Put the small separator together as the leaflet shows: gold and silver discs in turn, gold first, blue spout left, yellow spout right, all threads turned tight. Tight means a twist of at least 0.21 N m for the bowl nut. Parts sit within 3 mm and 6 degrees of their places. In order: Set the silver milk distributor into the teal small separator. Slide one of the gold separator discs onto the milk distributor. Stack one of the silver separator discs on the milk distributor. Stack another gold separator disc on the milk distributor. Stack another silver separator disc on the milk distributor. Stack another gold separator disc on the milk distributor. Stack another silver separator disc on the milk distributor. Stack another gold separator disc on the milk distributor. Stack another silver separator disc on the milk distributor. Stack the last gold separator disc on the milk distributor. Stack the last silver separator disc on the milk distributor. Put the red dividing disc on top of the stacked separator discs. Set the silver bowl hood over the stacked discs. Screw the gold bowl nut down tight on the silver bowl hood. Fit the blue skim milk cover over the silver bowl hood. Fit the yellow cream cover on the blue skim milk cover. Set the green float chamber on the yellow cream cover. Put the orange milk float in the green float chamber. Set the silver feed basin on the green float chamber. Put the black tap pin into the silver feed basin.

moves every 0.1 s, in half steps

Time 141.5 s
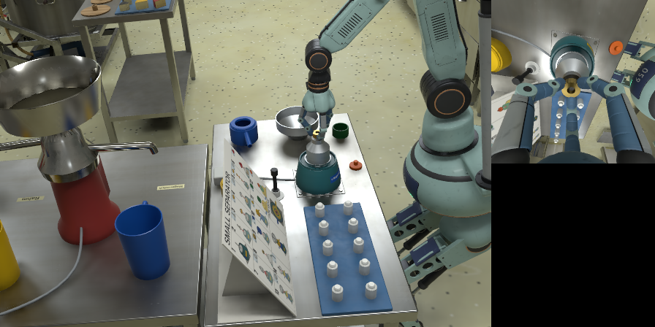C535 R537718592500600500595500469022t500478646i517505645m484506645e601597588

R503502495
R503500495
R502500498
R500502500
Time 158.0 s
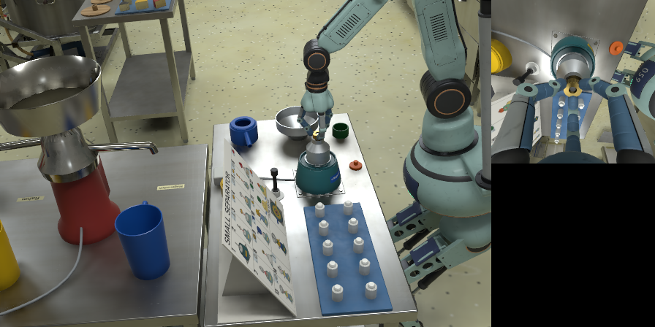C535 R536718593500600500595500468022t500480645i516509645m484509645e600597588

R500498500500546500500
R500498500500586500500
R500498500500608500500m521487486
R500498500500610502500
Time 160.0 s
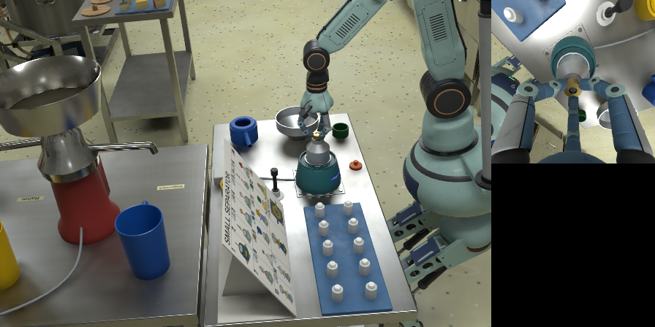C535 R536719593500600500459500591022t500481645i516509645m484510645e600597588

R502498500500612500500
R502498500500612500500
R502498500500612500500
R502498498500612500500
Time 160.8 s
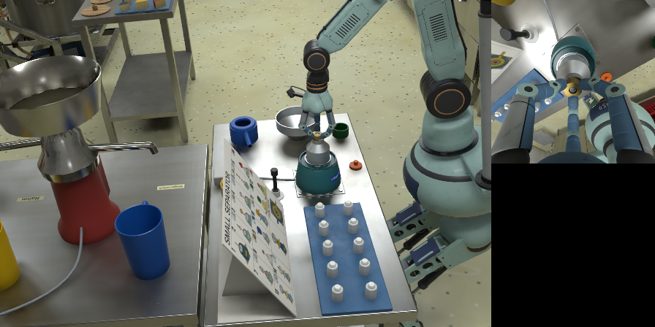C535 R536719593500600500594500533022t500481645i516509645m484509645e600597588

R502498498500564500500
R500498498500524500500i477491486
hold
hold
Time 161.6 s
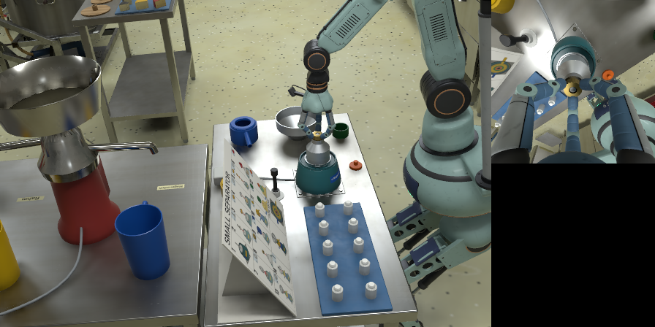C535 R536719593500600500590500543025t500479645i518510645m483510645e600597588

R500500500500392500500t500497500i503501500m498502500
R500500500500390500500
R500500500500390500500t500499500m499501500
R500500500500388500500
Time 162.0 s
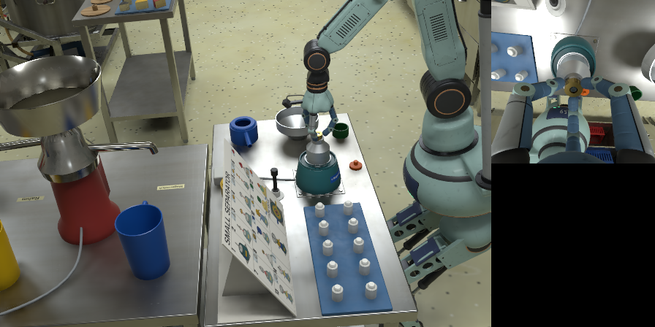C535 R536719593500600500529500596030t500476645i520511645m481511645e600597588

R500500500500390500500i501501500m498501500
R500500500500390500500t500498501i502501501m497501501
R500500500500390500500i503502501m497502501
R500500500500390500500t500497501
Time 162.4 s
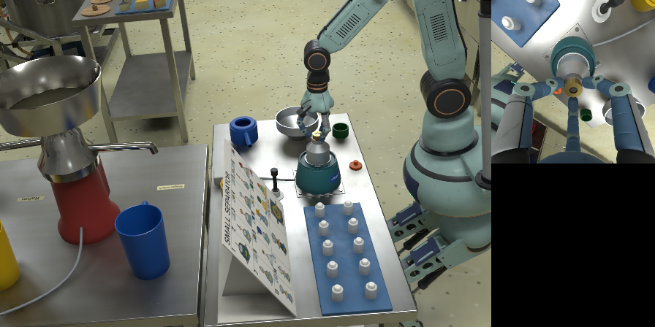C535 R536719593500600500449500586034t500475646i522512646m478513646e600597588

R500500500500390500500m498501501
R500500500500388498500
R500502500500390498500
R500502500500390500500
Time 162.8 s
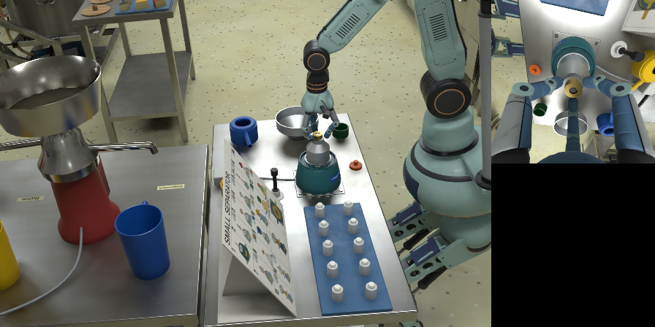C535 R536719593500600500402500521037t500473646i523513646m477513647e600597588

R500500500500390500500
R500500500500390500500
R500500500500390500500
R500500500500390500500
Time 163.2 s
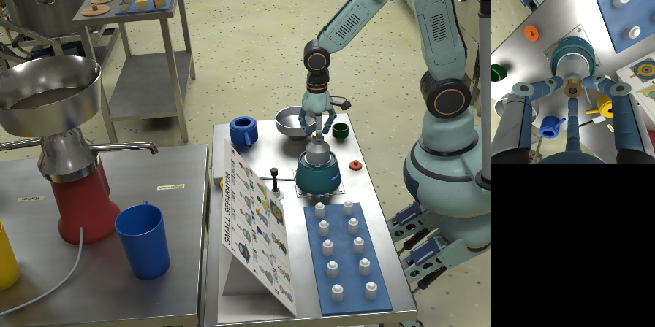C535 R536719593500600500418500442037t500473646i523513646m477513647e600597588

R500500500500390500500
R500500500500390500500
R500500500500390500500
R500500500500396500500
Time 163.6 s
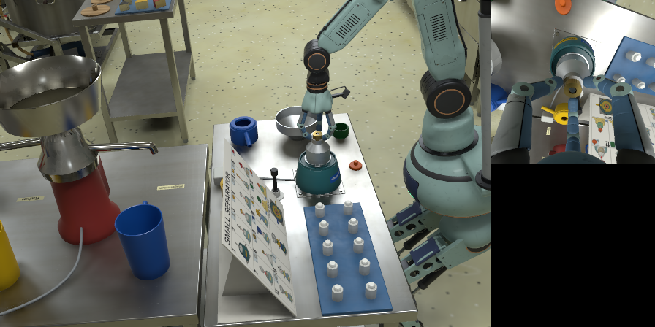C535 R536719593500600500487500401037t500473646i523513646m477513647e600597588

R500500500500436500500
R500500500500476500500
hold
hold
Rt500506500i496498501m505497500
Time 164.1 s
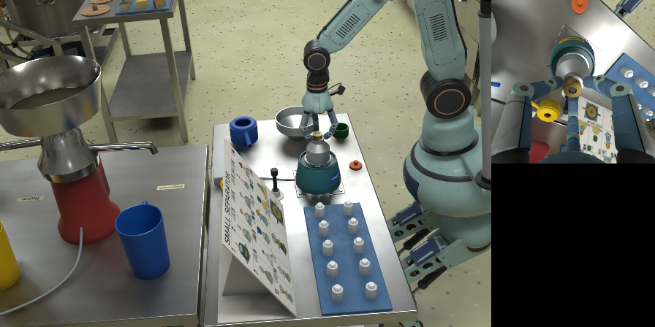C535 R536719593500600500506500400037t500473646i523513646m477513647e600597588

Rt500512500i491495501m510494500
Rt500509500i493496500m507496500
Rt500508497i489494495m511494495
Rt500518489i477487484m524486483
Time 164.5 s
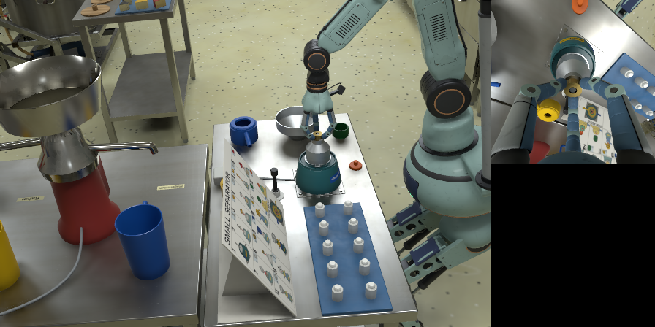C535 R536719593500600500506500400024t500480647i517510647m483510647e600597588

Rt500529481i466480471m535479470
R500500500500506500500t500530480i466480470m536479469
R502498500500536500500i467480471m534479470
R502498500500570500500i467480472
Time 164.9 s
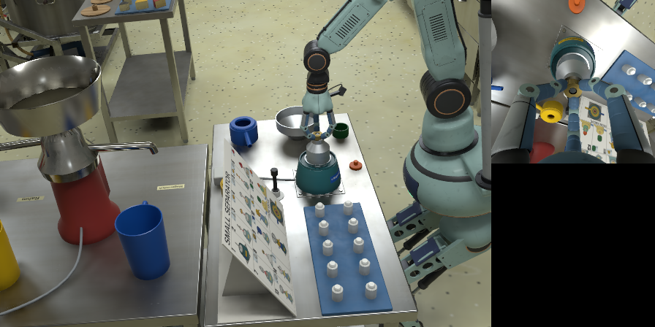C535 R536719593500600500494500400020t500482645i515510645m485510645e600597588

R502498500500584500500
R502496500500586500500m533478470
R500496500500586500500
R500498500500588500500
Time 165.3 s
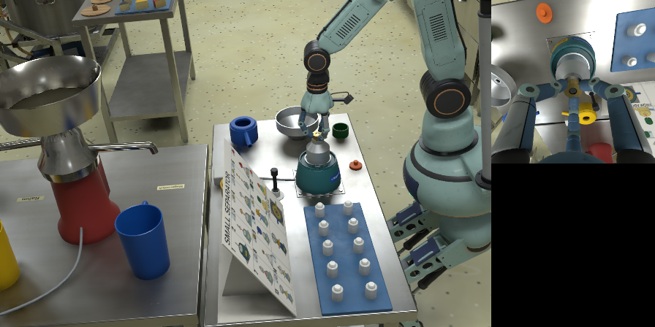C535 R536719593500600500436500423020t500482645i515510645m485510645e600597588

R502496500500588500500
R502496500500584500500
R502496500500570500500
R502496500500554500500i468479472m533477470
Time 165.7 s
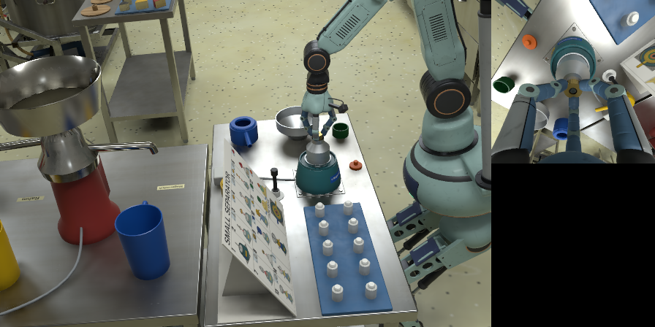C535 R536719593500600500404500473020t500482645i515510645m485510645e600597588

R502496500500548500500
R502496500500546500500
R502496500500546500500
R502496500500546500500
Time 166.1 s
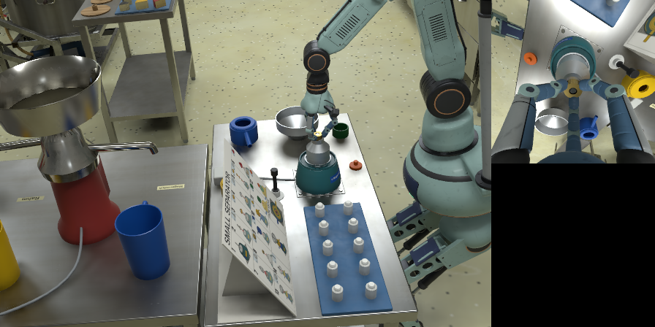C535 R536719593500600500400500508020t500482645i515510645m485510645e600597588

R502496500500546500500
R502496500500546500500i468478472m533476470
R502496500500546500500
R502496500500546500500
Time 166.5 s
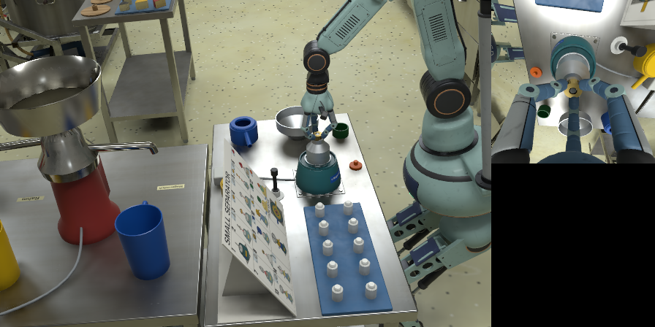C535 R536719593500600500409500542020t500482645i516509645m485510645e600597588

R502496500500546500500
R502496500500546500500
R502496500500546500500
R502496500500546500500m532475470
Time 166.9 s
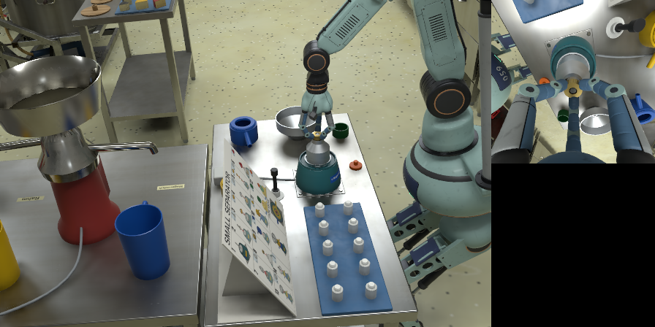C535 R536719593500600500429500570020t500482645i516509645m485510645e600597588

R502496500500546500500
R502496498500546500500
R502496498500548500500i466481472
R500496498500544500500m529473471
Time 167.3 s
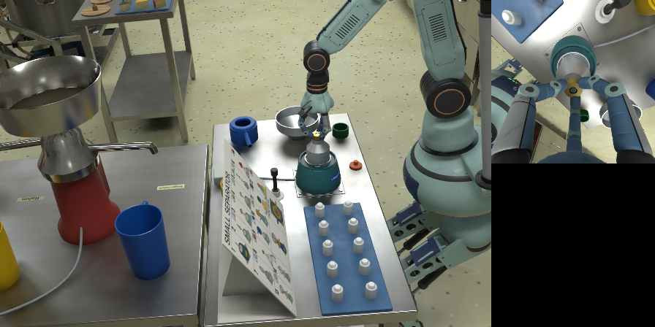C535 R536719593500600500457500590021t500482645i518506645m488512645e600597588

R500500498500486500500i464484472m527471471
hold
hold
hold
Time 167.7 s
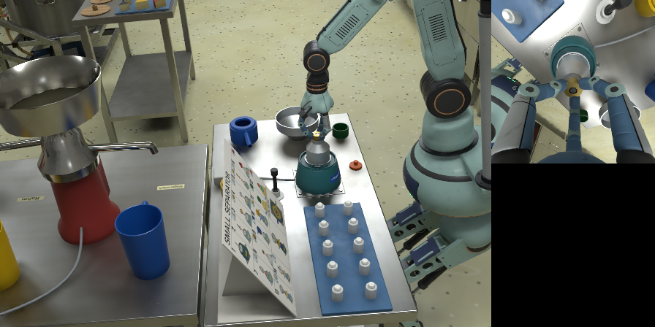C535 R536719593500600500452500588020t500482645i517508645m487511645e599597588

hold
R500500498500492500500t500519490i477489486m521484485
R500500498500480500500t500503498i496498498m504496498
R500498498500464500500t500498500i501500500m499501500
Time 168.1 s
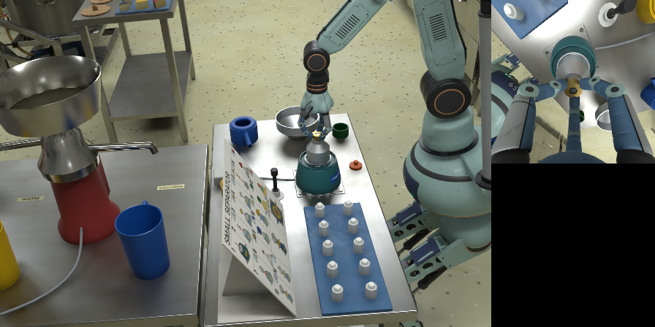C535 R536719593500600500443500582023t500481645i517510646m485511646e599597588

R500498498500448500500t500496500i503501500m498502500
R500500498500440500500t500496500i504500500m498503500
R500500498500444500500
R500500500500464500500m499501499
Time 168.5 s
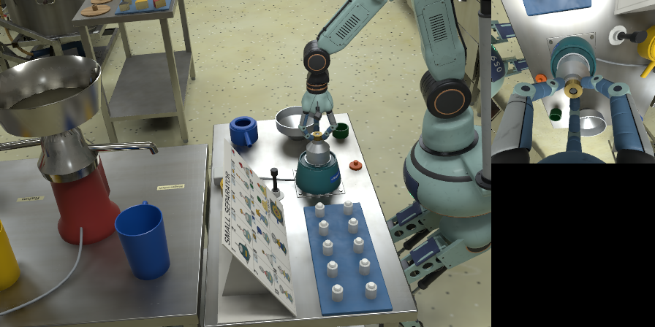C535 R536719592500600500415500553030t500477645i521510646m482514646e600597588

hold
hold
hold
Rt500503501i496500501m501496502
Rt500502500i497500499m499497500
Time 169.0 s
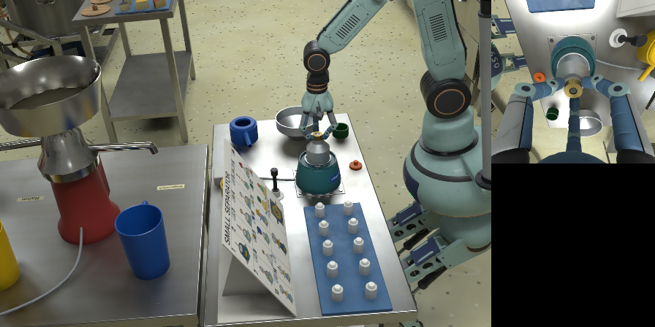C535 R536719593500600500414500551029t500478646i520511646m482513646e600597588

Rt500511496i484492493m513490494
Rt500504500i496498500m503497500
Rt500501500i498500500m502498500
Rt500513494i484491491m517490490
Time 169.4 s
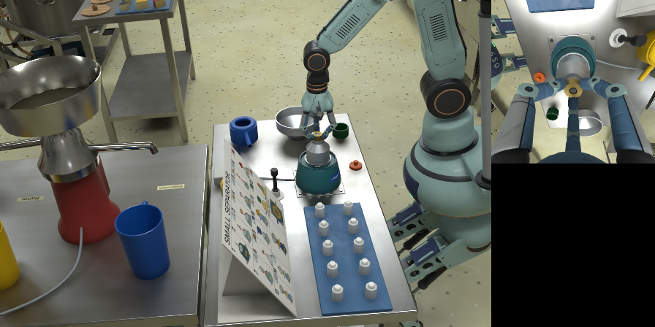C535 R536719593500600500414500551025t500479646i517510646m482510646e600597588

Rt500525485i470483477m531482476
Rt500529481i465480470m536479469
Rt500528482i466481472m535480471
R500498500500506500500
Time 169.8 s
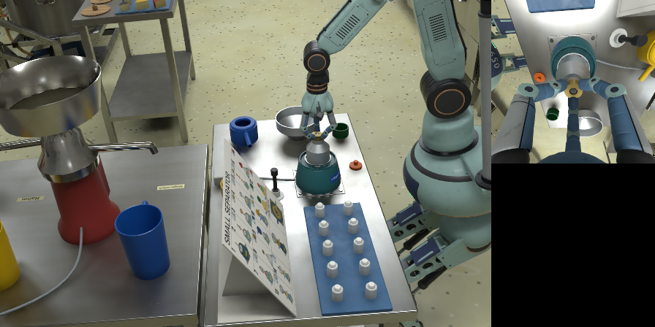C535 R536719593500600500415500552021t500482644i516509644m484509645e600597588

R500498500500512500500t500527483
R500498500500514500500
R500498500500514500500
R500498500500514500500
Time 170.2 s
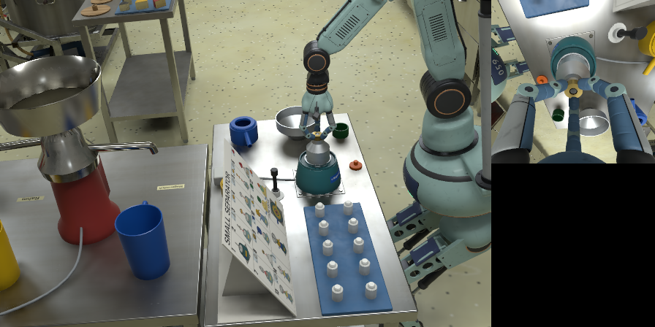C535 R536719593500600500421500561020t500482644i517507644m485511645e600597588

R500498500500512500500
R500498500500512500500t500525486i467486476m531479475
R500498500500514500500t500519490i472490483m524482482
R500498500500514500500t500518491i473491484m523482483
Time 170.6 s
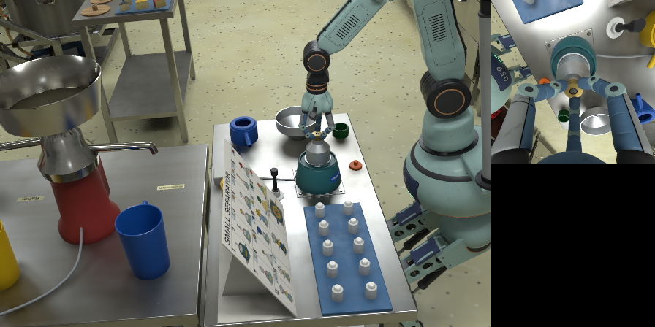C535 R536719593500600500427500568021t500482644i517506644m486512645e599597588

R500498500500514500500t500519490i471491482m524481481
R500498500500514500500t500522487i467489478m527478477
R500498500500514500500t500525484i464488474m530476473
R500498500500510500500t500526483i463488472m531475471
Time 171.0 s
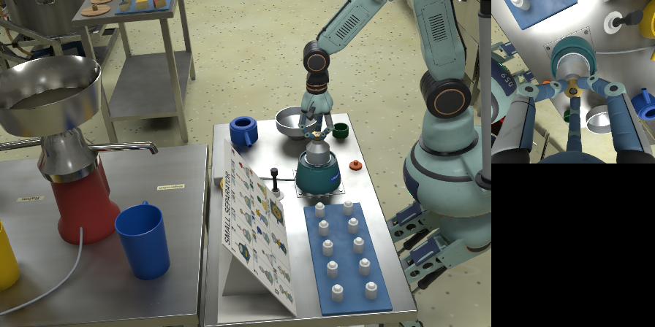C535 R536719593500600500434500575020t500482644i517505644m486512645e599597588

R500498500500508500500i462489472
R500498500500506500500t500526484i462490472m530474471
R500498500500506500500
R500498500500506500500i462491473m530472471
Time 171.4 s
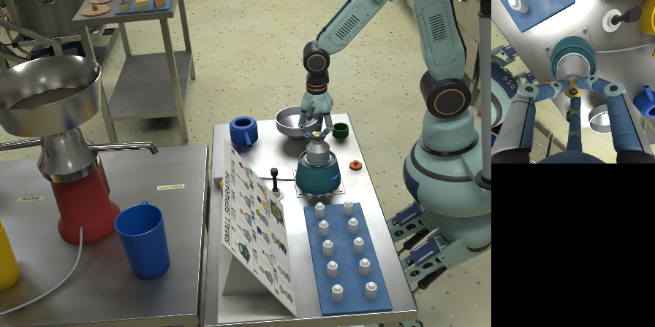C535 R536719592500600500437500578020t500483644i517505644m486513645e599598588

R500498500500506500500
R500498500500506500500m529471471
R500498502500506500500i461492472m529471470
R500500500500500500500
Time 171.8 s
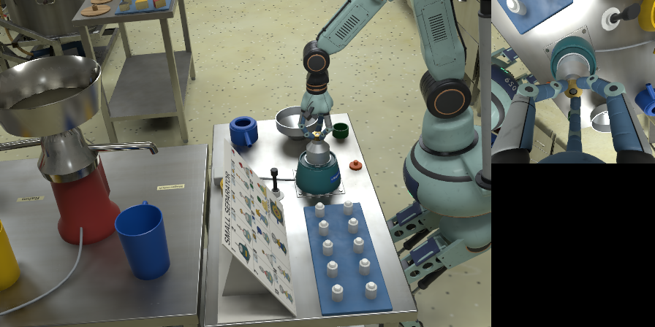C535 R536719592500600500439500579020t500483644i517504644m486513645e599598588

Ri461494473m529470470
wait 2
Rt501525485i461495473m528469470
Rt501521488i466495478m526474476
Rt500508496i487496494m511490494
Rt500499500i501500500m500501500
Rt500497500i502502500m498501500
Rt500496500i503503500m496502500
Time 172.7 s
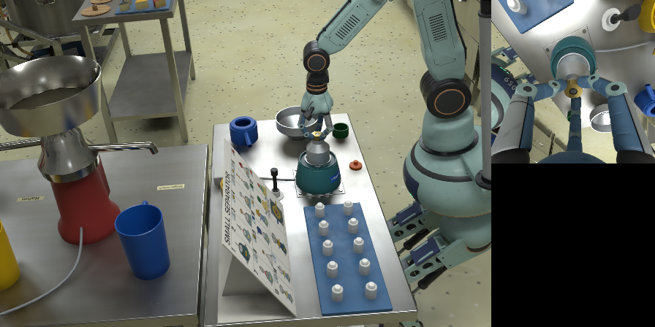C535 R536719592500600500438500579025t500480644i520505644m485515645e599598588

Rt500482501i514512501m483506501
Rt500470502i528521501m468513500
Rt500462502i533523502m465516501
Rt500471501i526518501m473513500
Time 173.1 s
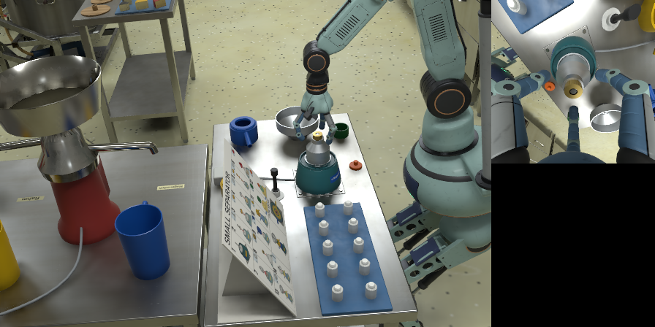C535 R536719592500600500438500579091t500447647i547526647m454528647e599598588

hold
hold
Rt500498500
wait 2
R500498500500498500500
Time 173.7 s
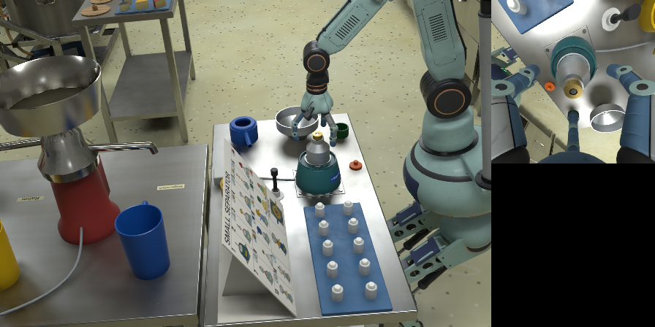C535 R536719592500600500439500579112t500436647i556532647m445532646e599598588

R498480502500492500500
R495460507500484500500
R481452523500472500500
R464460542500460500500
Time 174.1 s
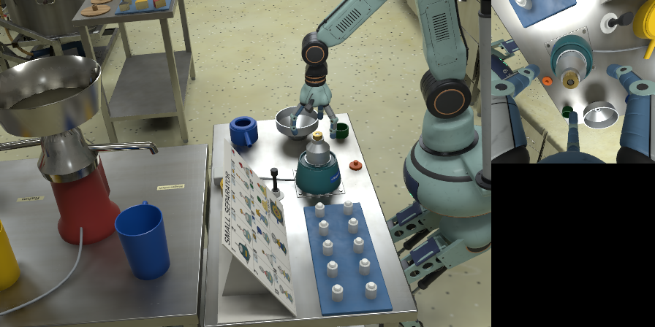C535 R534712595500600500429500571112t500436647i556532647m445532646e603597588

R447486561500446500500
R437516573500436500500
R434530580500426500500
R434534580500420500500
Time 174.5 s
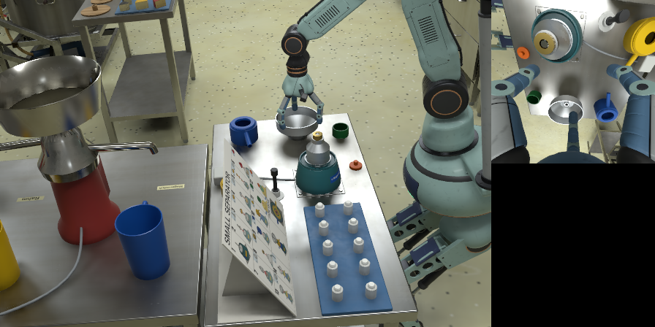C535 R522713610501600500405501531112t500436647i556532647m445532646e590601592

R436536577500416500500
R436536577502414502500
R437536575502414502500
R439534573500414502500
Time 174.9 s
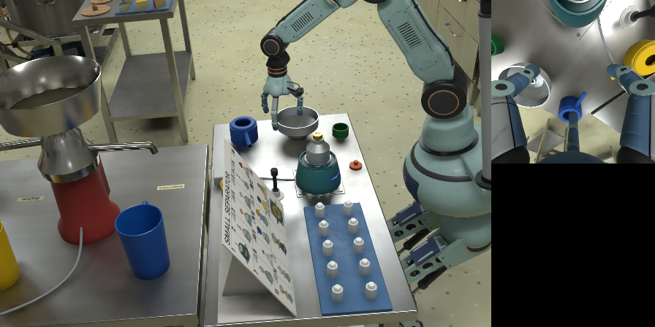C535 R508721626501600500405501468112t500436647i556532647m445532646e574610600

R437534575500412502500
R437534575500414502500
R437536575502416502500
R435538575502420502500
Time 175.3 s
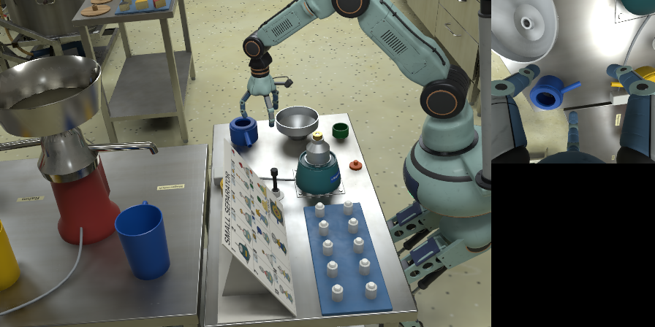C535 R494728643501600500444500417112t500436647i556532647m445532646e561622610

R434536578500424502500
R434536578500430502500
R439536571500442502500
R447534561502454502500
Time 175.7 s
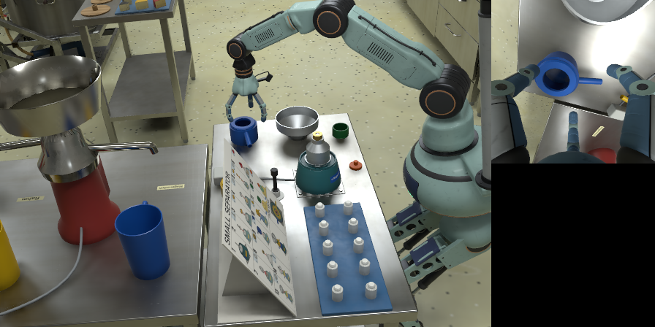C535 R480736659501600499491499400112t500436647i556532647m445532646e551641621

R466532540502468502500
R484530517500482502500
R495518505500492502500
R498506500
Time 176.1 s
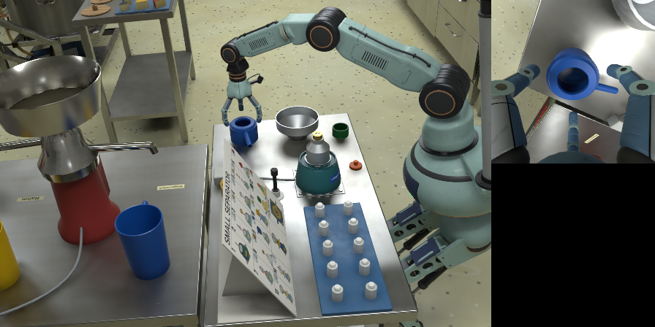C535 R476742664500600500508500400112t500436647i556532647m445532646e547650625

hold
hold
hold
R500512500
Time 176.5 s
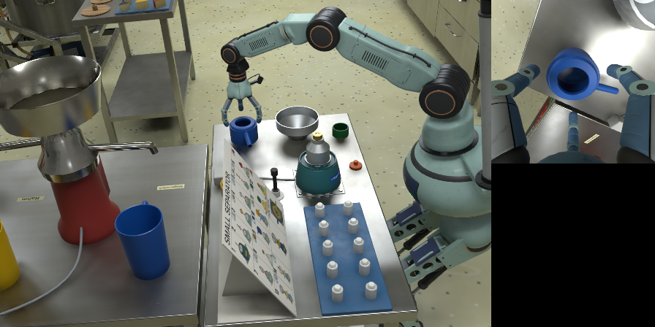C535 R475742664500600500508500400112t500436647i556532647m445532646e547650625

R500526500
R500540502
R500544502
R500536500
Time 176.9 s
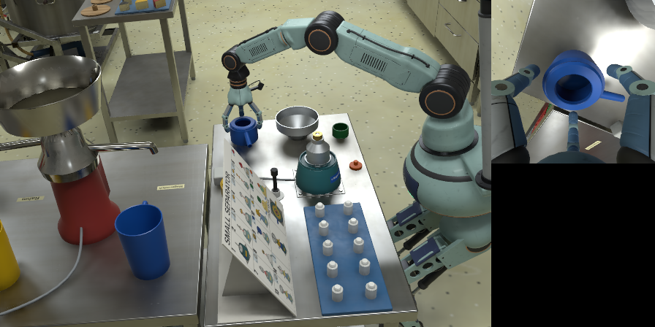C535 R476749665500600500508500400112t500436647i556532647m445532646e546654626

R500524500
R500510500
hold
hold
Rt500512500i490494500m510494500
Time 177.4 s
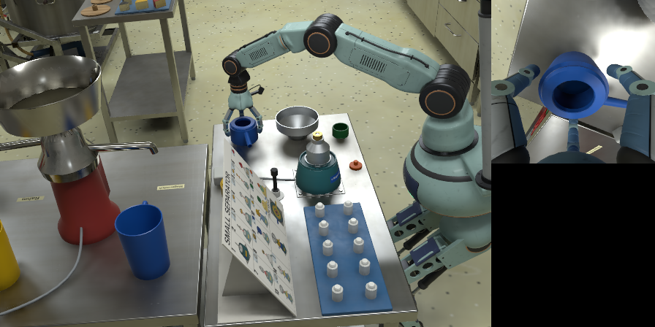C535 R475752665500600500508500400112t500436647i556532647m445532646e545655626

hold
Ri490495500m505497501
Rt500503500i495497500m506496500
Rt500511499i483490499m518489499
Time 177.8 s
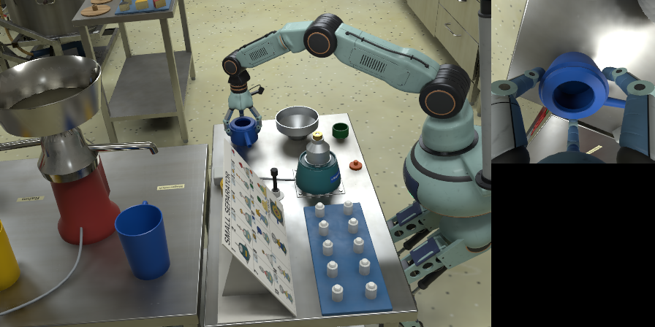C535 R476752665500600500508500400097t500445647i549529647m451528647e545655626

Rt500521498i473483496m530482495
R500490500i472484496
R500468500m528484495
R500440500t500521497
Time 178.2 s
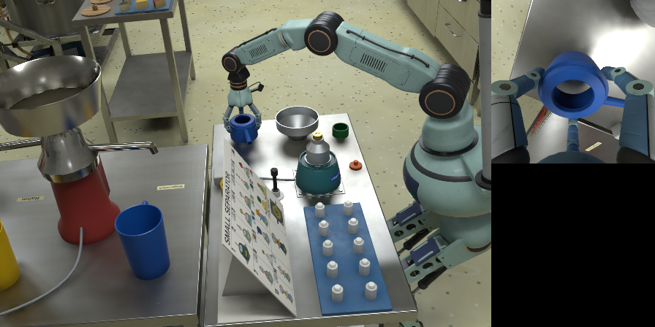C535 R475748664500600500508500400094t500445647i549527647m453527647e546654625

R500412500500502500500m528485495
R504398497500504500500
R509394490
R519400477500504498500
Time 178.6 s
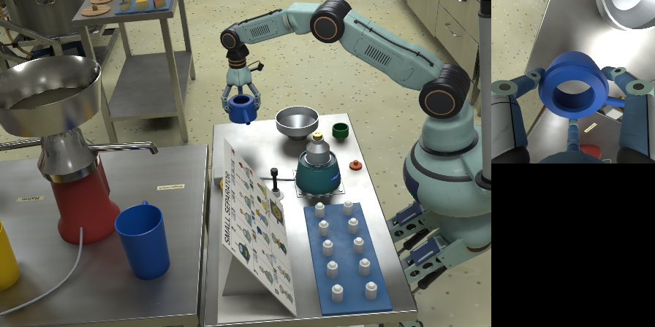C535 R477726663500600500506500400094t500446647i549527647m453527647e550643623

R530408463
R541420451500504500500
R551434439500504500500
R559452430500504498500
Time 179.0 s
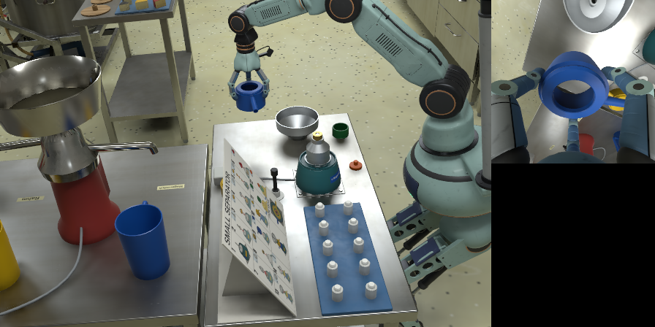C535 R487710652499600501503501400094t500446647i549527647m453527647e560626614

R564466423498504498500
R566476420498504498500
R566478420500504498500
R566480418500504498500
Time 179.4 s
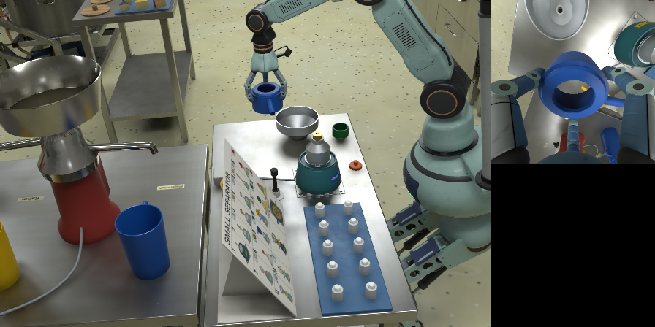C535 R501705635500600501499501400094t500446647i549527647m453527647e573611603

R566480418500504500500
R566480420498504500500
R568478420498504498500i471486495
R566480420500504498500
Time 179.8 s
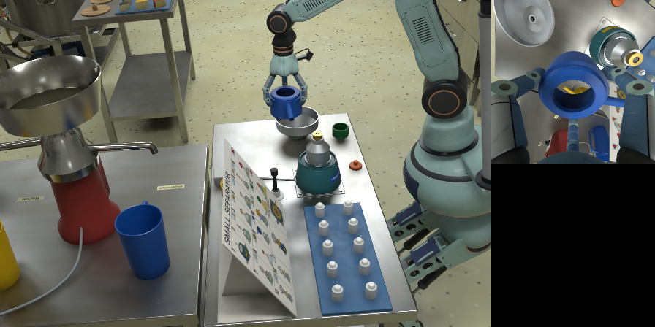C535 R516700617499600501496501400094t500446647i548527647m453527647e589601593

R566482420500504498500
R566492420498504498500
R564508421498504498500
R557534428498504498500
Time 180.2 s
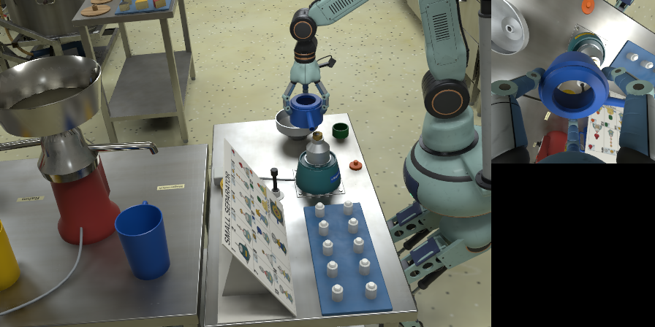C535 R530700600499600501493501400094t500446647i548527647m453527647e604596588

R548562444
R530582463500502498500
R515590479500504498500
R507580491
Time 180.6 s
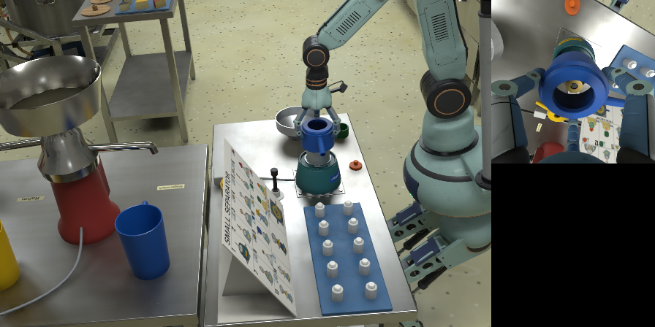C535 R536718593501600501491501400094t500446647i548527647m453527647e602597588

R504556497
R502530500
hold
hold
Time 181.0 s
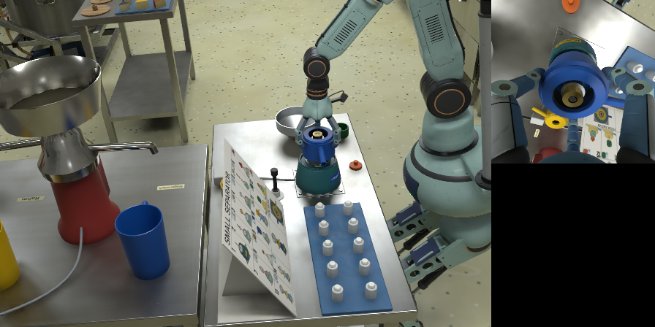C535 R536724593501600500491500400094t500446647i548527647m453527647e596599588

R498500500
hold
R500500500
hold
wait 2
